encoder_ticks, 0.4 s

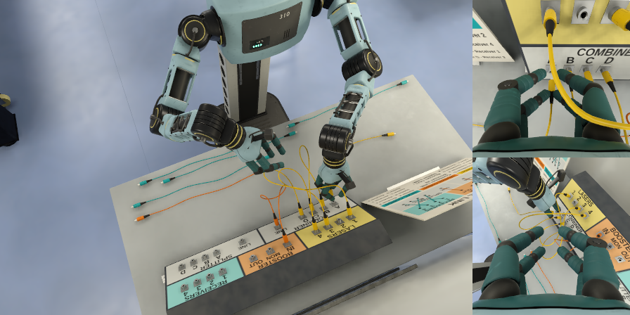R joints 56 39 -16 104 83 -98 74, 527 -174 299, 35 61 -71, 87 -50 0, 20, tips 19 -18 131, 19 18 131, -19 18 131, -19 -18 131. L joints 72 0 -61 61 40 -91 140, 628 -7 115, 40 2 -92, 0 -100 -2, 14, tips 19 15 131, 19 -15 131, -19 -9 129, -19 11 129. Torso joints 639. Base. Camera 801 -366 1075, -37 12 -92, 37 93 -3
2683,2489,1863,3227,2990,928,2889,20,19,-18,131,19,18,131,-19,18,131,-19,-18,131,2866,2045,1357,2739,2501,1018,3636,14,19,15,131,19,-15,131,-19,-9,129,-19,11,129,639,0,0,2048

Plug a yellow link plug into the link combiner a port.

2683,2488,1863,3227,2990,928,2889,20,19,-18,131,19,17,131,-19,17,131,-19,-17,131,2867,2040,1358,2720,2502,1026,3627,14,19,15,131,19,-15,131,-18,-3,126,-24,4,127,639,0,0,2048
